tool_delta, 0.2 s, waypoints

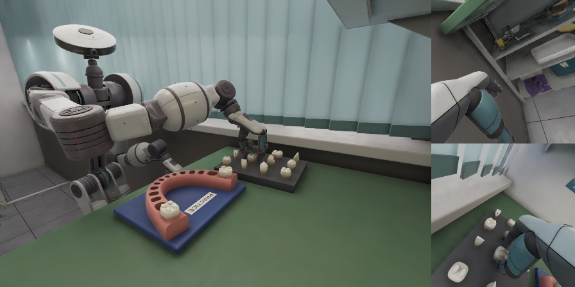R 127 273 707, 0 100 -1, 84 0 -55, 16, tips 22 33 153, 23 84 155, 9 54 92. L -245 577 1032, 0 100 0, -94 0 34, 119, tips 21 14 152, 30 -130 154, 6 -130 154. Base. Camera 1423, -1 30 95, 100 4 0

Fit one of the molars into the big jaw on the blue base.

R500500499500500500484t501515495i502484495m500500496 Li500500500m500500500 B500500500
